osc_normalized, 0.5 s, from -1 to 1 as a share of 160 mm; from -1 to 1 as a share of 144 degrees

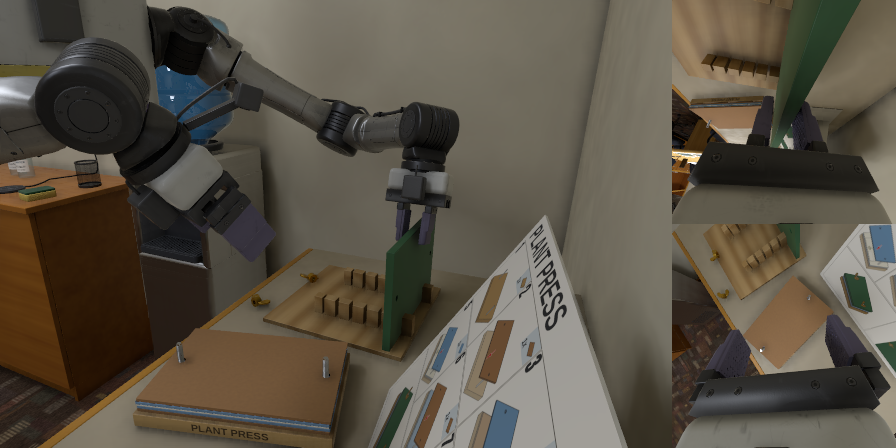R 560 45 245, -3 62 -79, 100 2 -2, 94. L 554 368 157, 11 -25 -96, 92 39 0, 27. Base. Camera 959 -150 392, -72 62 -32, 65 76 0

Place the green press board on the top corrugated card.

[0.000, 0.000, 0.000, 0.000, 0.000, 0.000, -1.00, 0.000, 0.005, -0.029, 0.000, 0.000, 0.000, 1.00, 0.000, 0.000, 0.000]
